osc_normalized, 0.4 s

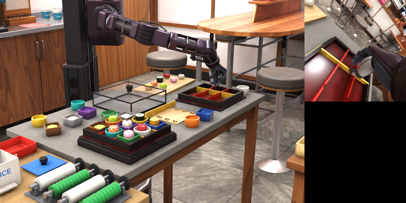R 602 -221 66, 0 0 -100, 49 87 0, 17, tips 13 25 104, 20 54 105, 5 54 105, -8 34 55, -19 34 49. Base. Camera 628 -2088 607, -16 93 -32, 99 17 -1

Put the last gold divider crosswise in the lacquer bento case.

[0.000, 0.001, 0.013, 0.000, 0.000, 0.000, 0.57, 0.000, 0.000, 0.000, 0.000, 0.000, 0.000, 0.000, 0.000, 0.000, 0.000, 0.000, 0.000, 0.001, -0.003, 0.007, 0.000, 0.000, 0.000]
